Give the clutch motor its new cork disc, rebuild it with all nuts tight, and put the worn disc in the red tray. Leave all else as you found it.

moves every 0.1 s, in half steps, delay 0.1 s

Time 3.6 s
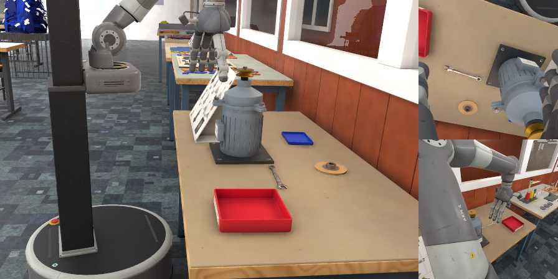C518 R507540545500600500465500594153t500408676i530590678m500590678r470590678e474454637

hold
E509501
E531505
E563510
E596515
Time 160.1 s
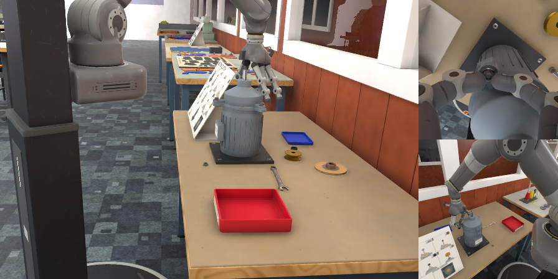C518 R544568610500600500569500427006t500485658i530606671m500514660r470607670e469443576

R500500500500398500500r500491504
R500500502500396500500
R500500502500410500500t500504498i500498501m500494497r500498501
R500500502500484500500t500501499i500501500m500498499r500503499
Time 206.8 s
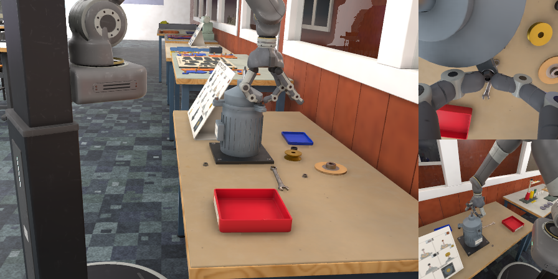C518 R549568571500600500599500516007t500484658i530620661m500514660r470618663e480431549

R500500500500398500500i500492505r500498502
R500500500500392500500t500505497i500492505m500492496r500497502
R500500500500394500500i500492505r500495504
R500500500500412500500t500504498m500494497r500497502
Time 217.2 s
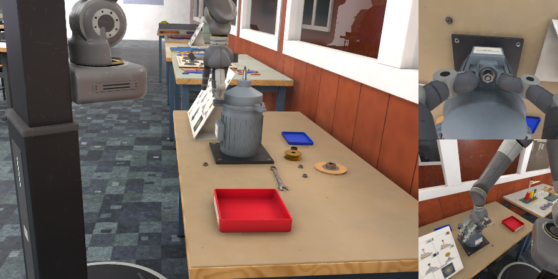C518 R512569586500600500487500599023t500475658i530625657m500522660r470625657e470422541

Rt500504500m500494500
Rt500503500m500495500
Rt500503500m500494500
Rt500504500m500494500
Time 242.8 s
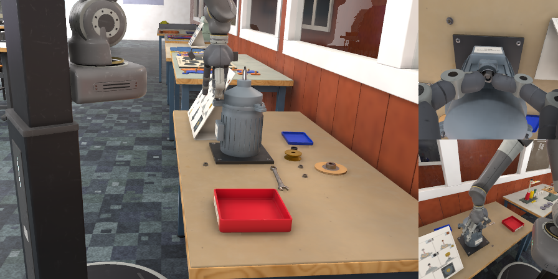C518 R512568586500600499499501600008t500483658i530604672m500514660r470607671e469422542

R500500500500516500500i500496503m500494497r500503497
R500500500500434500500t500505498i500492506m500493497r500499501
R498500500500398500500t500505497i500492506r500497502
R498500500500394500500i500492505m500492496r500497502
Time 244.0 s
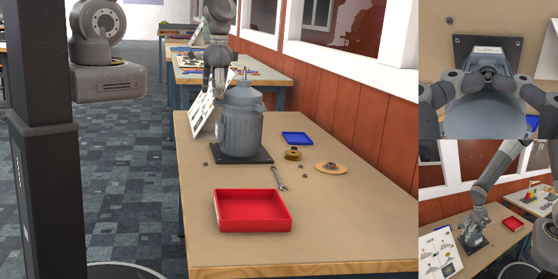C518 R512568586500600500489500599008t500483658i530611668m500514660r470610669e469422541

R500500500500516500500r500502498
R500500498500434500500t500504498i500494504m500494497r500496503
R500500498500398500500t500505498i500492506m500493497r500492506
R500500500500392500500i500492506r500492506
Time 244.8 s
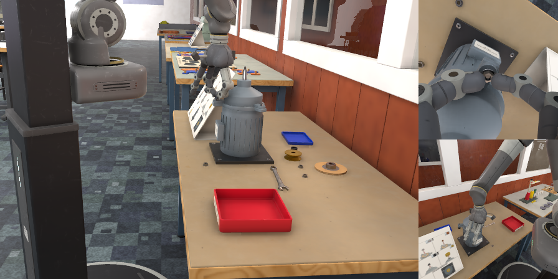C518 R512568586500600500440500580007t500484658i530607670m500514660r470610669e471422538

R500500500500600500500
R500500500500606500500t500501500i500513489m500499500r500513490
R502500500500608500500t500503498i500510492m500496498r500509493
R502500500500592500500t500504498i500502498m500494497r500501499
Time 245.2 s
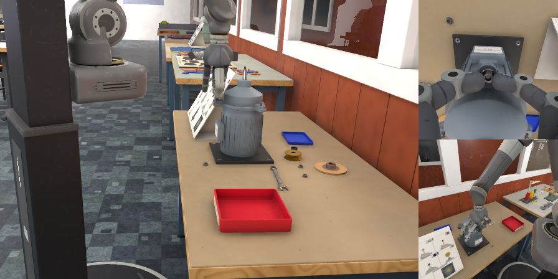C518 R512568586500600500499500600008t500483658i530615665m500515660r470616664e468422542

R500500500500514500500i500493505m500494497r500493505
R498500500500434500500t500504498m500494497r500492506
R498500500500400500500t500505498i500492506m500493497r500492506
R498500500500394500500t500505497i500492505m500492496r500492505
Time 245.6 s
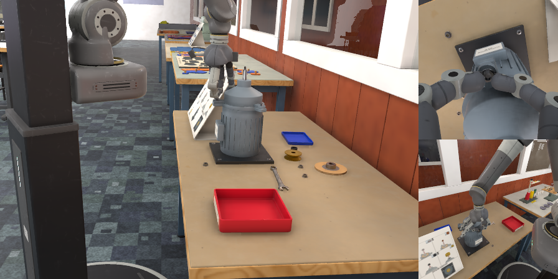C518 R512568586500600500513500599007t500484658i530615664m500514660r470615664e468422542

R498500500500394500500i500492505r500492505
R498500500500410502500t500504498i500495503m500494497r500495503
R498500500500484502500t500501499i500502499m500498499r500502499
R500500500500564500500t500499500i500505497m500501500r500505497
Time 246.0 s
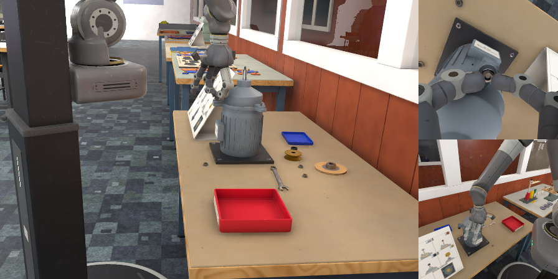C518 R512568586500600500440500580007t500484658i530607670m500514660r470607670e472422538

R500500500500600498500
R500500500500606500500t500501500i500516488m500499500r500515488
R502500500500606500500t500503498i500512492m500496498r500511492
R502500500500592500500t500504498i500503498m500494497r500504498
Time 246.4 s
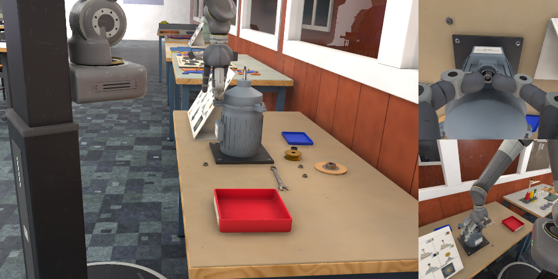C518 R512568586500600500499500600008t500483658i530613666m500514660r470613666e469422541

R500500500500516500500i500492506r500494504
R500500498500434500500t500504498i500492506m500493497r500492506
R500500498500400500500t500505498i500492506r500492506
R500500500500394500500i500492505m500492496r500492505
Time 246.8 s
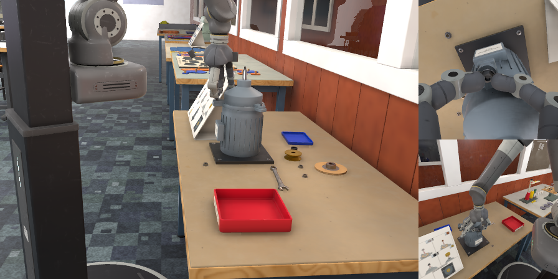C518 R512568586500600500513500599007t500484658i530615665m500514660r470614665e468422542

R500500500500394500500i500492505r500492505
R500500500500410500500t500504498i500495503m500494497r500495503
R500500500500484500500t500501499i500502499m500498499r500503499
R500500500500562500500t500499500i500505497m500501500r500506497
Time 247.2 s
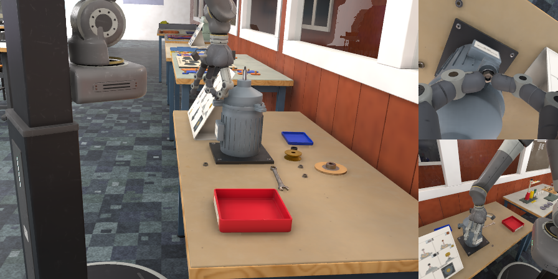C518 R512568586500600500441500580007t500484658i530606670m500514660r470607670e472422538

R500500500500598500500i500505497
R502500500500606500500t500501500i500516488m500499500r500514489
R502500500500608500500t500503499i500512491m500496499r500511491
R500500500500594500500i500504497m500494498r500506495
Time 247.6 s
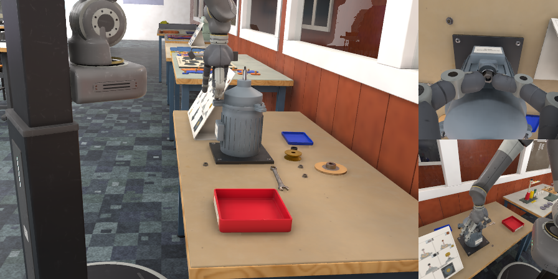C518 R512568586500600500499500600008t500483658i530614666m500515660r470614666e469422541

R500500500500516500500t500504498i500497503m500494497r500498501
R500500500500434500500t500504498i500492506m500493497r500494505
R500500500500398500500t500505497i500492506m500493496r500494504
R498500500500394500500m500492496r500496503
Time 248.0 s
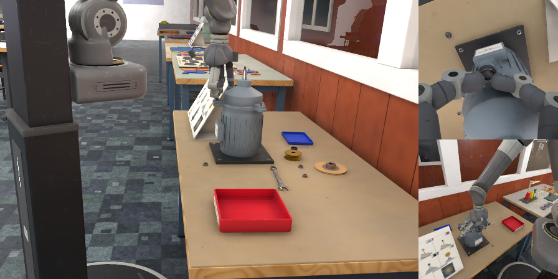C518 R512568586500600500514500599007t500484658i530617663m500514660r470615665e468422542

R498500500500394500500i500498501r500496503
R498500500500410500500t500504498m500494497r500496503
R498500500500486500500t500501499m500498499r500499500
R500500500500564500500t500499500m500501500r500502498
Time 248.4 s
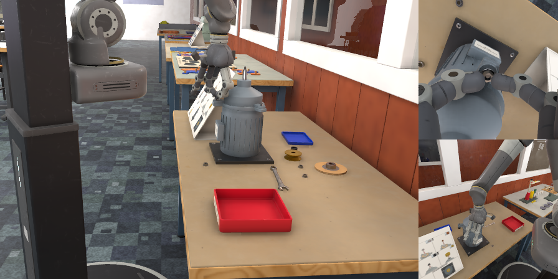C518 R512568586500600500440500580007t500484658i530605672m500514660r470611669e472422538

R500500500500598500500e480500522
R502500500500606500500t500501500i500520485m500499500r500515488
R502500500500608500500t500503499i500519485m500495498r500511492
R502500498500594500500t500504498i500514490r500503498
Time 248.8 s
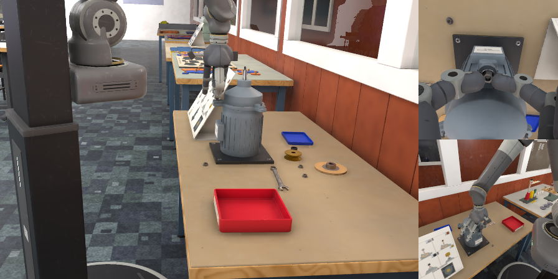C518 R512568586500600500499500600008t500483658i530607671m500514660r470614666e468422542

R500500500500520500500i500501499m500494497r500493505
R498500500500444500500t500504498i500492506m500493497
R498498500500412500500t500505497i500492506r500492506
R498498500500408500500i500492506m500492496r500492505
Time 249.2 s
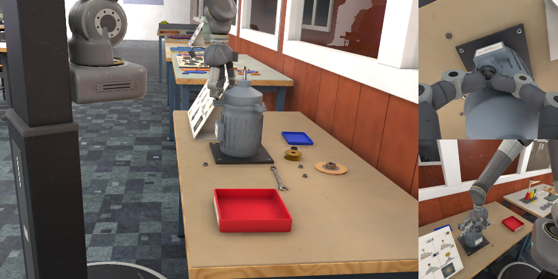C518 R512568586500600500526500597007t500484658i530619662m500514660r470616664e468422542

R498498500500412500500i500492505r500492505
R498496500500420500500i500492505r500492505
R498496500500438500500t500505497i500492505r500492505
R500498500500458500500i500492505r500492505
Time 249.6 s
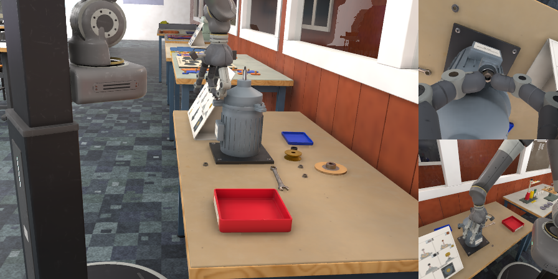C518 R512567586500600500459500591006t500484658i530609669m500513660r470607670e470422539

R500500500500480500500
hold
R500498500500500500500
hold
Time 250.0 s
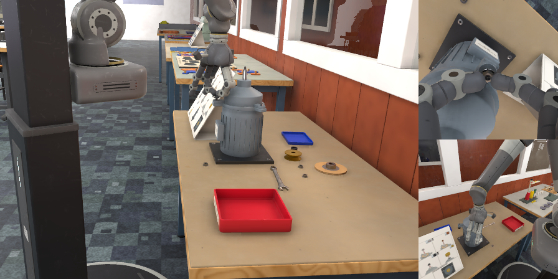C518 R512567586500600500436500577006t500484658i530600675m500513660r470599675e471422538

hold
R500492498
R500484498t500504498m500494497
R500470498t500503498i500501499m500495497r500501499
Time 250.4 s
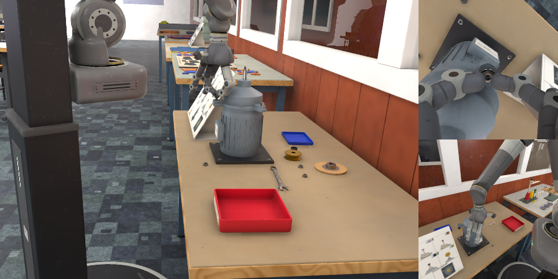C518 R512567586500600500436500577006t500484658i530600675m500513660r470598675e470421537

R501458494500502500500i500502498m500496498r500503498
R502456480500504500500i500503498r500504497
R503460464500504502500t500502499i500504497r500505497
R505472442500506502500i500505497m500497499r500506497
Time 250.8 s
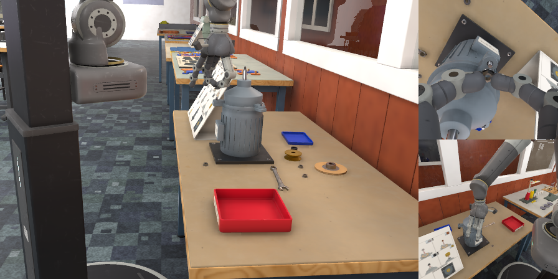C518 R512558584501600500437500578006t500484658i530601673m500513660r470600674e464418533

R509484423500508500500i500506497r500506496
R517498409500508500500i500506497r500506497
R523508402500510500500i500505497r500505497
R531518403498510500500
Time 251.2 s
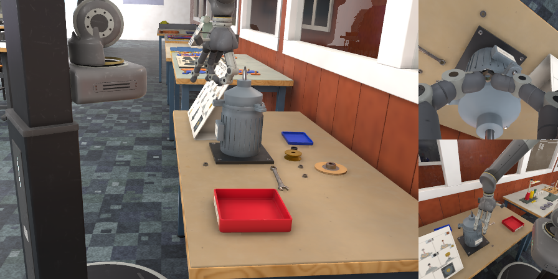C518 R514554568500600501441500581006t500484658i530608670m500513660r470607670e458415526

R537522403498510500500i500502498r500502498
R547526408498512500500i500502498
R554526413498512500500
R564526420500512500500i500502499r500502499
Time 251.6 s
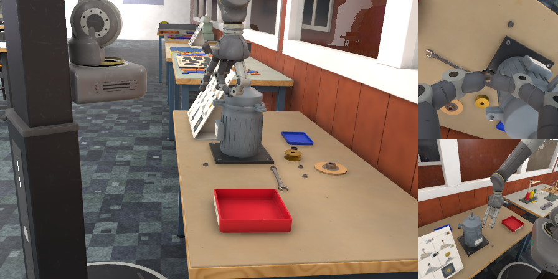C518 R522559546500600500448500586006t500484658i530610668m500513660r470611668e462416521

R571528426500512500500
R580528435498512500500
R588526446498512500500
R593526457498512498500
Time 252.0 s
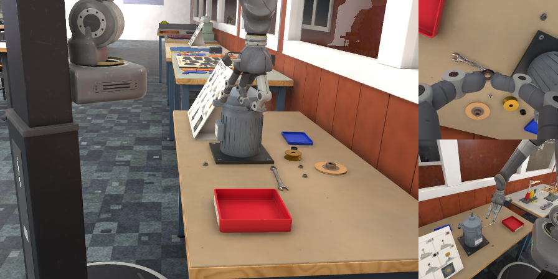C518 R538565530499600501456499590006t500484658i530613666m500513660r470613666e475421517

R596526465500512498500
R597528473500512498500
R598534481498512498500
R593546491498512498500
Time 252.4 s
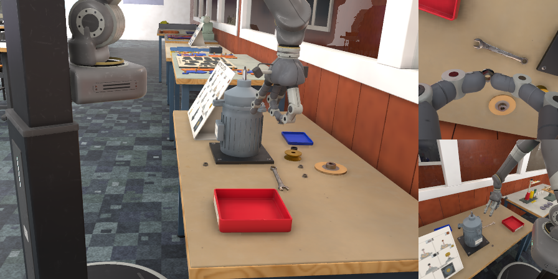C518 R559571521499600501465499594006t500484658i530612667m500513660r470613667e491431515

R587556496500512498500
R576570499500510498500
R562582502500510498500
R542592504500510496500
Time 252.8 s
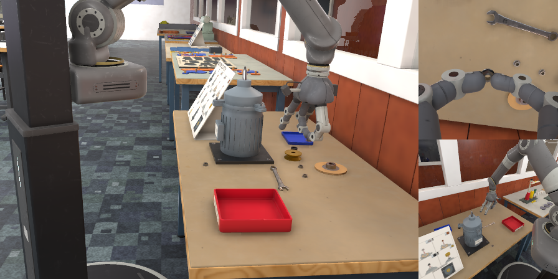C518 R579584519499600500474499597006t500484658i530612667m500513660r470613667e508447515

R526598504500508496500
R512596505500508498500e539566514
R502590504500508498500
R498572504
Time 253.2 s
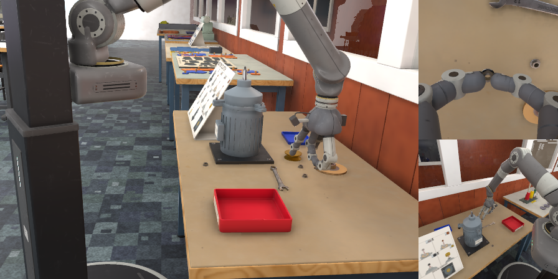C518 R585605520499600500481499598006t500484658i530612667m500513660r470613667e519463516

R498550502500502498500
R498532502
R500522502t500501499m500498499
R500510502t500501500m500499500
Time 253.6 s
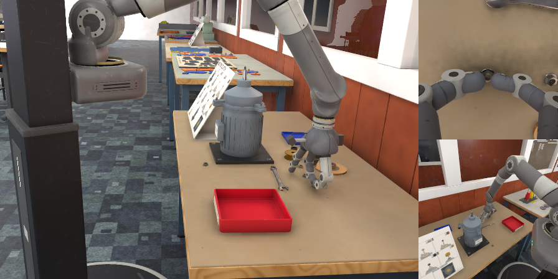C518 R585617520499600500484500599006t500484658i530612667m500513660r470613667e523472517

Rt500499500m500501500
Rt500498500m500503500
Rt500496500m500504500
Rt500495500m500505500
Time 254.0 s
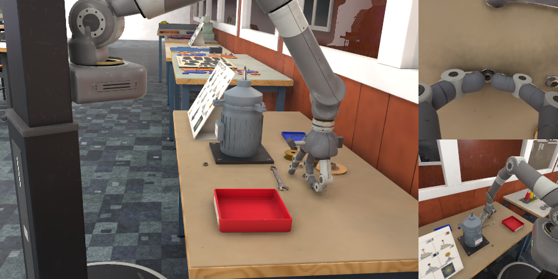C518 R585618520500600501483499599006t500484658i530613666m500513660r470613666e523473517

Rt500492500i500506495m500508500r500506496
R500500502t500494500i500507495m500506500r500507495
Ri500511491r500511491
Rr500506494
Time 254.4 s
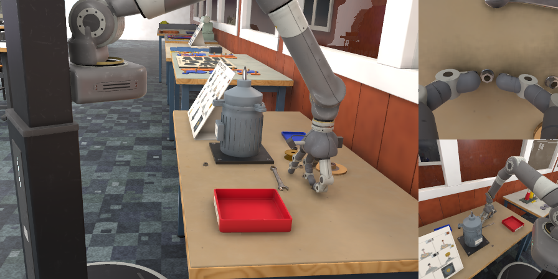C518 R585619520500600501483499599021t500477658i530617663m500521660r470618663e523473517

R500500498
Rr500502498
Rr500503497
Rr500503497
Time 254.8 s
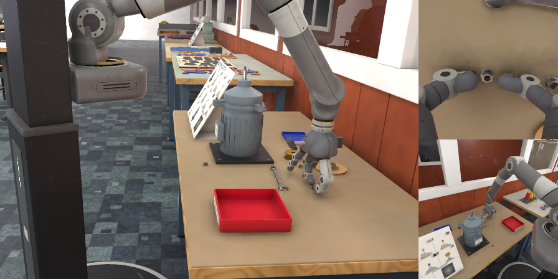C518 R585619520500600500483500599024t500475658i530624657m500522660r470620661e523473517

Rr500503497
Rr500503497
Rr500503497
R500496500r500503497
R500474500500498500500r500503497
R500448500500496500500r500504497
R498430500500492500500
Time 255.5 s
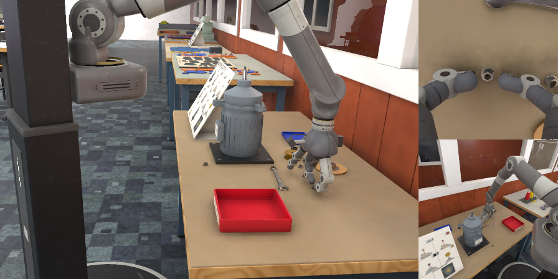C518 R585616520500600500483500599024t500475658i530624657m500522660r470617664e523471517

R498428500500488500500
R500454500r500505496
Rr500505496
Rr500504496
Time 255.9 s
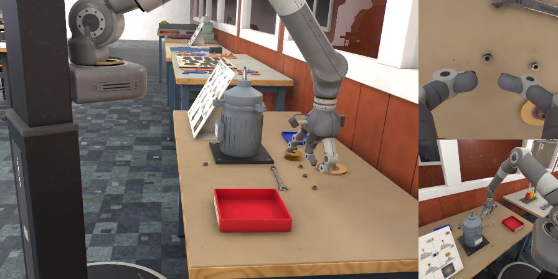C518 R585603520500600500477500597024t500475658i530624657m500522660r470621661e518461516

hold
hold
Rt500493508i500496504m500508507r500499501
Rt500474518i500485512m500529518r500493506
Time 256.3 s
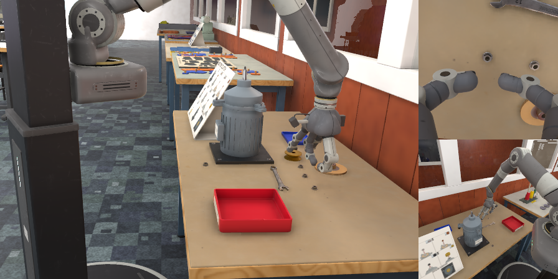C518 R585603520500600500477500597024t500475658i530624657m500522660r470621661e518461516

Rt500450520i500474518m500546519r500483512
Rt500444512i500474516m500553511r500474515
Ri500479511m500537502r500480511
Rt500474496i500488505r500486506
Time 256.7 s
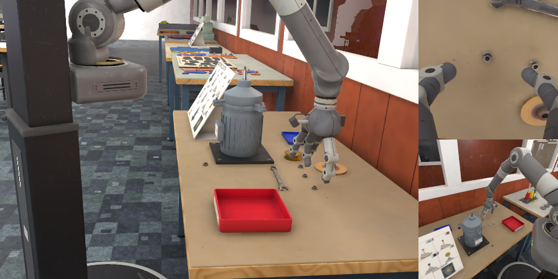C518 R585603520500600500477500597090t500444678i530607670m500557680r470610669e518461516

Rt500488497m500512498r500493503
hold
R500496500500498500500t500501499i500495501m500501499r500494501
R498474502500494500500t500501501i500498501m500498500r500498501
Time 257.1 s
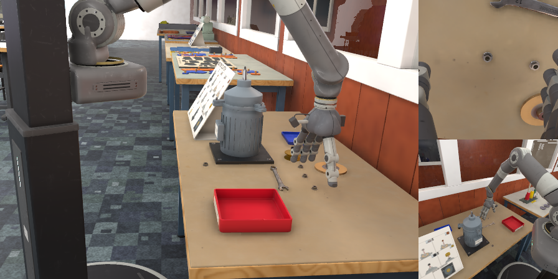C518 R585603520500600500477500597153t500409677i530591678m500588679r470592678e518461516

R494448501500490500500t500502499i500497500r500497500
R484422504500486500500t500501500i500499500m500501500r500500499
R471410511500482500500r500499500
R456410518500478500500t500499500
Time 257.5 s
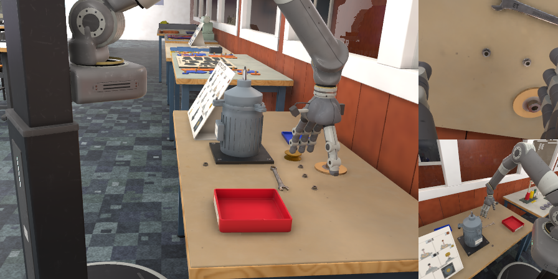C518 R584592521500600500470500595153t500411677i530587679m500587679r470587679e513454515

R441416525500476502500t500501500i500499500m500498500
R433426532500476502500t500499500i500501500m500501500
R426434539500476502500t500501500i500499500m500501500r500499500
R423444551500474502500t500501500m500501500
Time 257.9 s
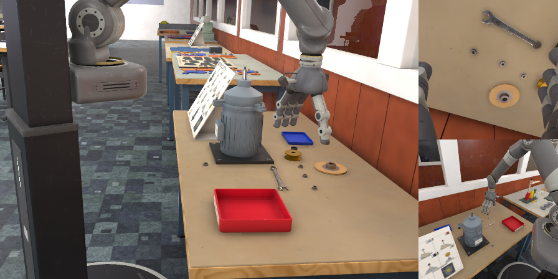C518 R572574526501600500453500588153t500411677i530586679m500587679r470588679e499437515

R422452557500474502500i500499500m500499500r500499500
R426454563500472502500
R431454568500472502500
R437454574500474502500t500499499i500501499m500499499
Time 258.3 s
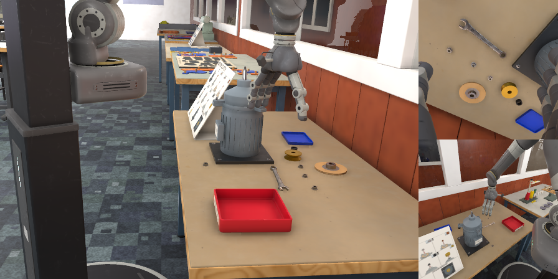C518 R555562538501600500436500577152t500412677i530586679m500588679r470586679e484426518

R444454579500474502500t500501500i500499500m500501500
R452454584500474502500m500501500
R460456587500474502500t500499499i500501500m500499500
R465456591500476502500m500498500
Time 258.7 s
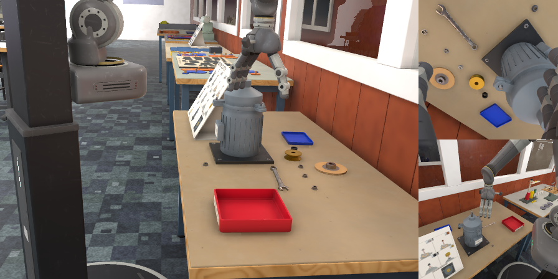C518 R542551555501600500422501562152t500413677i530585678m500588678r470586679e472420522

R473456594500476502500
R481458593500478500500
R486462589500480500500
R491468577502484502500
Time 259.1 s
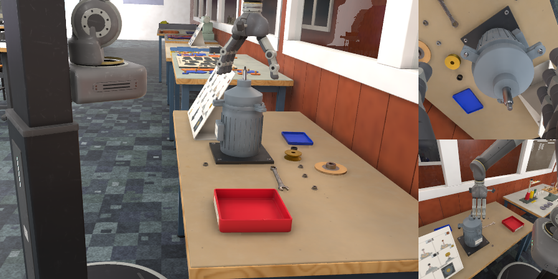C518 R536543573501600499412501548151t500412676i530587678m500586678r470586679e469419527

R496476560502490502500
R499488532500494500500
hold
hold
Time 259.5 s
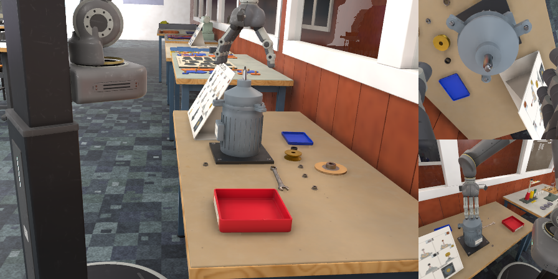C518 R534536589500600499408500538152t500411676i530587678m500586678r470586679e470420530

hold
R502520500
R502544500
R502560500
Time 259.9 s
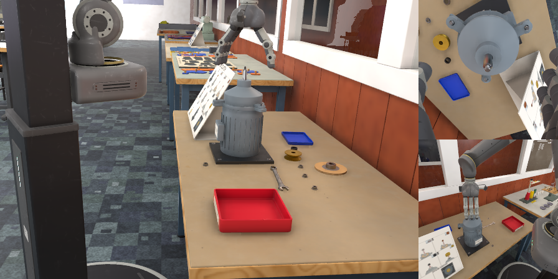C518 R534538589500600499408500538152t500411676i530587678m500586678r470586679e471420531

R502564502502500500500
R500566502
R500566500e526520519
R500556500
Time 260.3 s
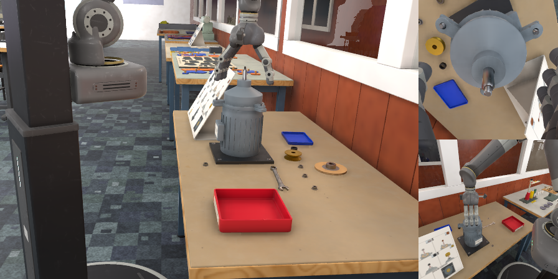C518 R535550589500600500408500538152t500411676i530587678m500586678r470586679e478424533

R500544500
R500532498
R500524498
R500512500
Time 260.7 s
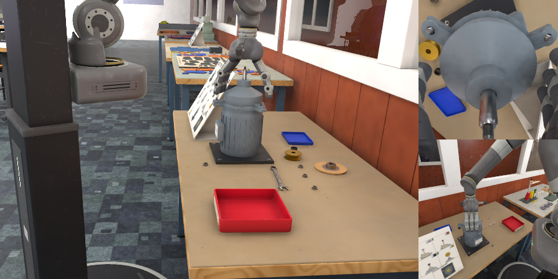C518 R535563589500600500408500538152t500411676i530587678m500586678r470586679e483428537

hold
hold
Rt500509500i500492500m500492500r500493499
R500500500t500512500i500488500m500489500r500489499
Rt500512500i500489500m500489500r500490500
